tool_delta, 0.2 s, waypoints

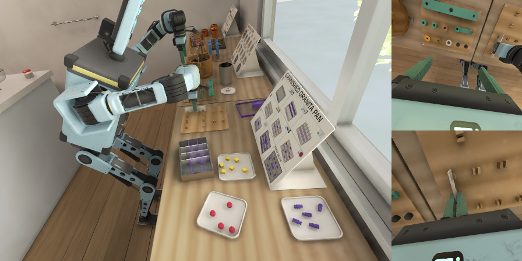R -84 628 1032, 0 100 1, -3 1 -100, 5. L -121 402 1239, 1 100 0, -4 0 -100, 110. Base. Camera 659, -8 60 79, 99 13 0

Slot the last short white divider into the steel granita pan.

R500500500500500500499 B500500500
